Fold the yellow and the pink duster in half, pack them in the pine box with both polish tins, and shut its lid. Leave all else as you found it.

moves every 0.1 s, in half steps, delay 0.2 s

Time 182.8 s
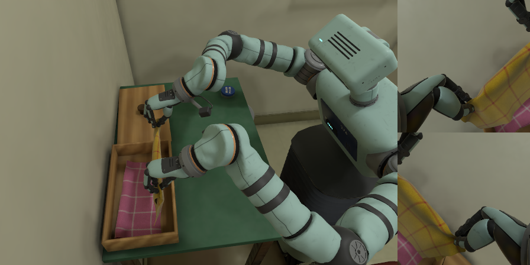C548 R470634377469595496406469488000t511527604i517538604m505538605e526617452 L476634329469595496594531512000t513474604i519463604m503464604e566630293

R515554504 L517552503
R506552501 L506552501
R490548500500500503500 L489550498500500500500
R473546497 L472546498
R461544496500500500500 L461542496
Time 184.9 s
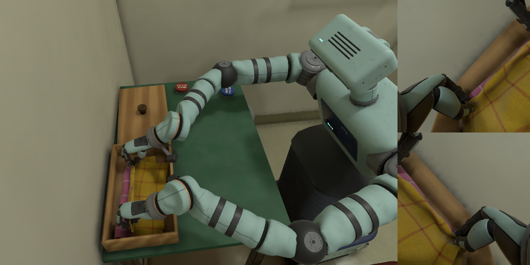C548 R447672374466594496407466488000t511527604i517538604m505538605e524639443 L453672326466594496593534512000t513474604i519463604m503464604e559647305

Lt498502501m500495501
hold
Lt498502500
Lm500495500
Lm501495500
hold
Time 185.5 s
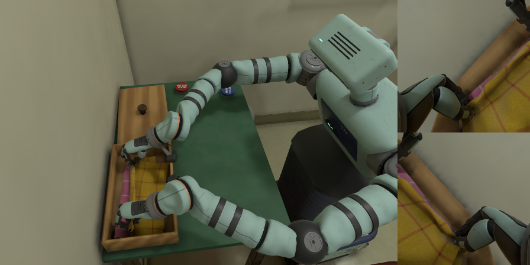C548 R447672374466594496407466488000t511527604i517538604m505538605e524639443 L453672326466594496593534512003t511479605i517468602m503459605e559647305

Lm501495500
Lm500495500
hold
Lm500495500
Lm500495499
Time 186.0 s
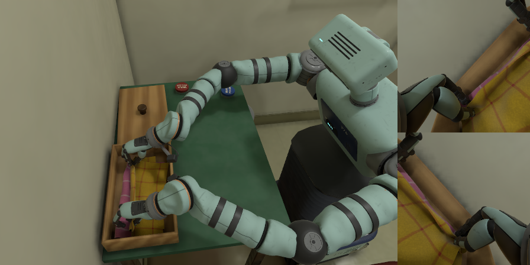C548 R447672374466594496407466488000t511527604i517538604m505538605e524639443 L453672326466594496593534512007t510479605i517468601m504452605e559647305

hold
Rt500499500m499505501 Lm500495500
Rt500497500 Lm500494501
Lm500493501
Rm500505500 Lm500493501
